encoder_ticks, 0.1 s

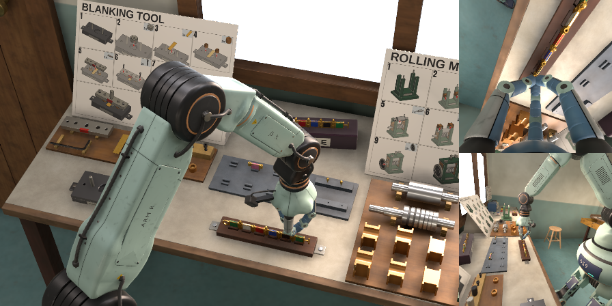R joints 37 30 107 9 36 -36, 364 -287 861, 0 1 -100, 99 -14 0, 0, tips 0 -7 147, 6 4 147, -6 4 147. Torso joints 255. Camera -641 -396 2171, 67 16 -73, 18 -98 -5
2465,2394,3266,2156,2457,1637,0,0,-7,147,6,4,147,-6,4,147,255

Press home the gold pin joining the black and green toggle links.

2464,2400,3266,2158,2451,1636,0,0,4,141,-7,-4,138,8,-4,139,255
